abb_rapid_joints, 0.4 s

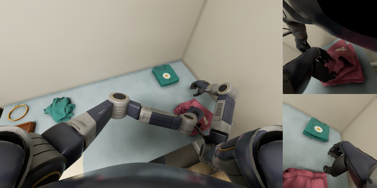R joints 64 22 -38 87 39 -70 -29, 504 -369 117, 8 12 -99, 99 9 9, 40, tips 15 19 124, 21 75 125, 4 74 125, -13 75 122, -28 76 110. L joints -32 54 -85 68 9 -54 68, 311 -320 107, 13 -16 -98, -61 77 -20, 40, tips 15 -19 124, 21 -74 126, 4 -74 125, -12 -75 122, -28 -77 109. Torso joints 683. Base. Head 0 58. Camera 102 -3 730, 53 0 -85, 0 -100 0
T_ROB_R: MoveAbsJ [63.7,21.9,-38.0,87.1,39.3,-69.9,-29.1], vmax, fine, tool0;
T_ROB_R: g_MoveTo 40.3;
T_ROB_R: Set_thumb [15.1,19.2,124.1];
T_ROB_R: Set_index [20.6,74.7,125.1];
T_ROB_R: Set_middle [3.7,74.3,125.3];
T_ROB_R: Set_ring [-12.6,74.9,122.0];
T_ROB_R: Set_little [-27.9,76.4,109.6];
T_ROB_L: MoveAbsJ [-31.6,53.8,-85.2,67.6,9.5,-53.6,67.8], vmax, fine, tool0;
T_ROB_L: g_MoveTo 39.9;
T_ROB_L: Set_thumb [15.3,-19.5,124.2];
T_ROB_L: Set_index [21.3,-74.5,125.6];
T_ROB_L: Set_middle [4.0,-74.3,125.3];
T_ROB_L: Set_ring [-12.2,-74.9,122.0];
T_ROB_L: Set_little [-27.6,-77.2,109.3];
Set_torso [683.1];
Set_base [0.0,0.0,0.0];
Set_head [-0.1,58.0];

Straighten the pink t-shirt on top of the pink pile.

T_ROB_R: MoveAbsJ [63.7,22.0,-38.0,87.1,39.4,-70.0,-29.2], vmax, fine, tool0;
T_ROB_R: g_MoveTo 40.2;
T_ROB_R: Set_thumb [15.0,19.3,124.1];
T_ROB_R: Set_index [20.6,74.8,125.1];
T_ROB_R: Set_middle [3.7,74.4,125.3];
T_ROB_R: Set_ring [-12.6,75.0,122.0];
T_ROB_R: Set_little [-27.8,76.6,109.6];
T_ROB_L: MoveAbsJ [-31.4,53.3,-85.3,66.8,9.1,-52.6,67.9], vmax, fine, tool0;
T_ROB_L: g_MoveTo 40.2;
T_ROB_L: Set_thumb [15.1,-19.5,123.8];
T_ROB_L: Set_index [21.3,-74.4,125.6];
T_ROB_L: Set_middle [4.0,-74.8,124.7];
T_ROB_L: Set_little [-27.6,-77.3,109.3];
Set_base [-0.2,0.0,0.0];
